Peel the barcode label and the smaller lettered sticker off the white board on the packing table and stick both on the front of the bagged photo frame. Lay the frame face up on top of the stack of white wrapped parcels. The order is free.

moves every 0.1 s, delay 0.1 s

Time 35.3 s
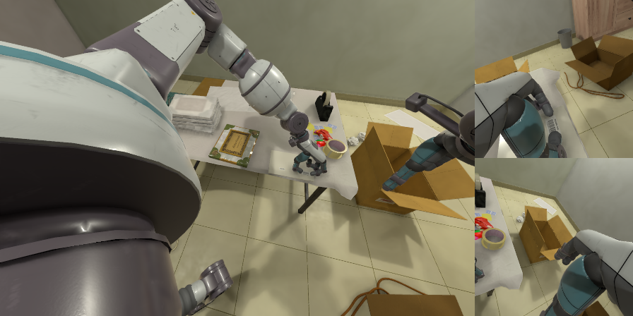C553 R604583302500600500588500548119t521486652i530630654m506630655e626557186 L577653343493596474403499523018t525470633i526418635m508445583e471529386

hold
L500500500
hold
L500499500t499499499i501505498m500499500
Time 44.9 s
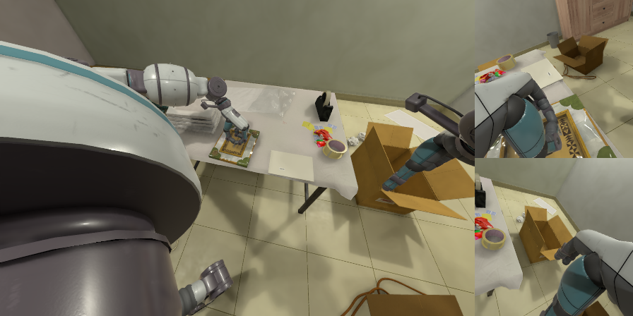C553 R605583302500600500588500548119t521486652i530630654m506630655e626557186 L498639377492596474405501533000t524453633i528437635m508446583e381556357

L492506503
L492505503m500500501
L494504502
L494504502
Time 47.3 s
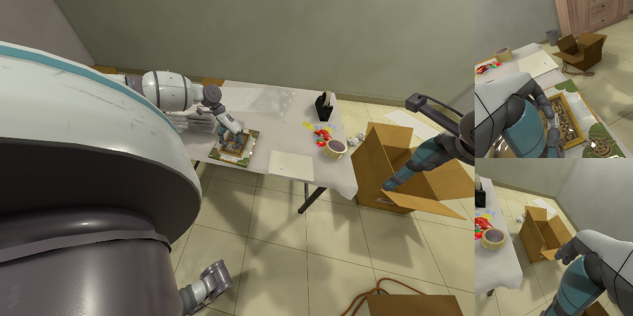C553 R605583302500600500588500548119t521486652i530630654m506630655e626557185 L491648379492596474405501532012t524466633i526422635m508446589e380558355

Lt499517501i498490500m500500503
Lt499513502i499493500
Lt499508501
Lt499503500
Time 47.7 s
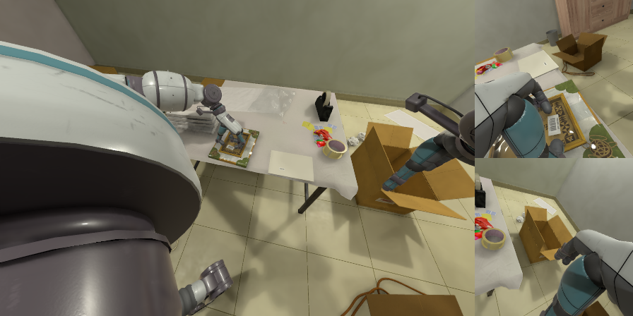C553 R605583302500600500588500548119t521486652i530630654m506630655e626557186 L491648379492596474405501532035t524483634i525411635m508446593e380558355

Lt499502500
Lt499499500
Lt500498501
hold
Lt500495501
Lt499495500
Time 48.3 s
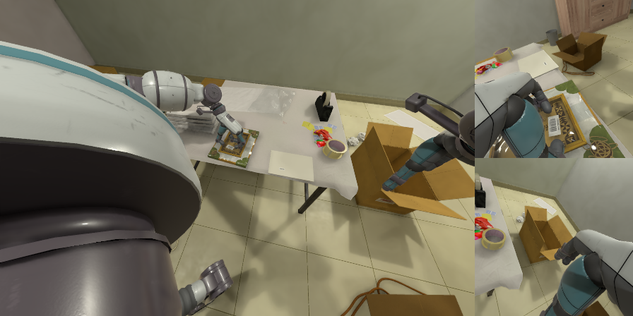C553 R605583302500600500588500548119t521486652i530630654m506630655e626557186 L491648379492596474405501533034t524483634i525410635m508446593e380558355

Lt499495500
Lt499497501
hold
L500501500t500499502
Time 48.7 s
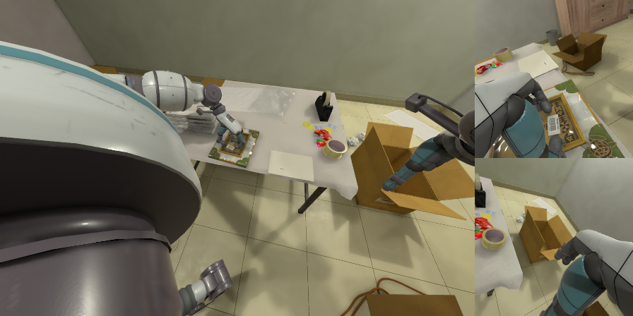C553 R605583302500600500588500548119t521486652i530630654m506630655e626557186 L491648379492596474405501532028t524477634i525410635m508446593e380558355

L500501500
L500500500
Lt499500501
L500499499
L500497500
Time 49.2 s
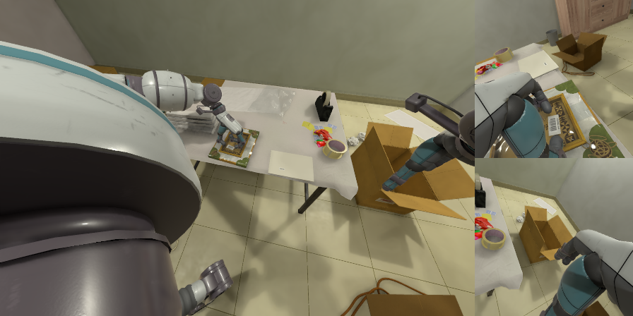C553 R605583302500600500588500548119t521486652i530630654m506630655e626557186 L491647379492596474405501533028t524476636i525410635m508446593e379558355

L500496500t500501500
L500496500t501500498
L500497500t501499497e499497500
Lt501498498
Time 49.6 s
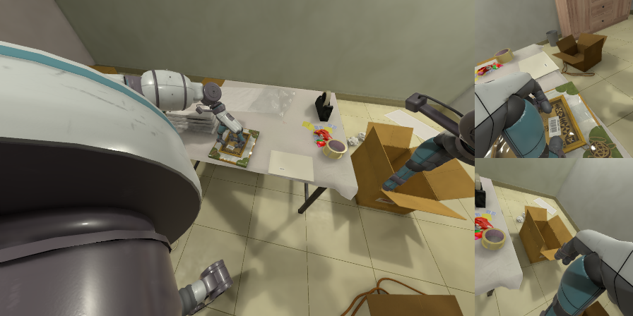C553 R605583302500600500588500548119t521486652i530630654m506630655e626557185 L491646379492596474405501532028t523477636i525410635m508446593e379558354

Lt500497499
hold
hold
Lt500497500i500503500
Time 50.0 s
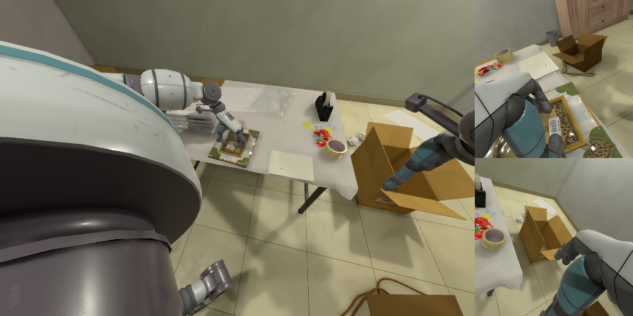C553 R605583302500600500588500548119t521486652i530630654m506630655e626557186 L491646379492596474405501532026t524474633i525410635m508446593e379558354

Lt500494500i501507500
Lt500491500i501510500
Lt500490500i501510501
Lt500492500i500505500
Lt500498500i500501500
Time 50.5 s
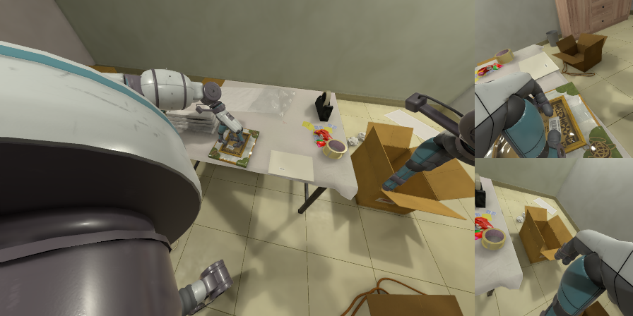C553 R605583302500600500588500548119t521486652i530630654m506630655e626557186 L491646379492596474405501532015t524467634i526418635m508446593e379558354

Lt500504499i500502499m500500499
Lt500506500i500502500m500500501
Lt500501500
Lt500497500m500500501
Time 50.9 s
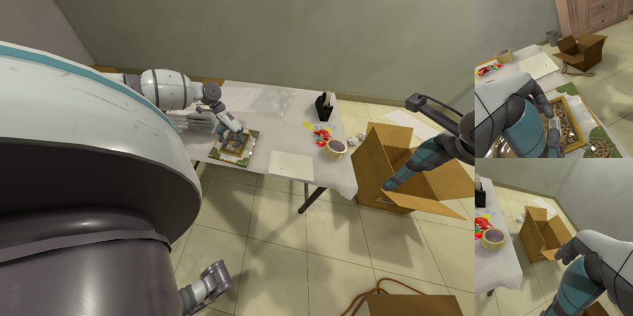C553 R605583302500600500588500548119t521486652i530630654m506630655e626557185 L491646379492596474405501532010t524464633i526422635m509446592e379558354

Lt500495500
Lt500500499
Lt500499499i500503499m500500499
Lt500499500i500501500
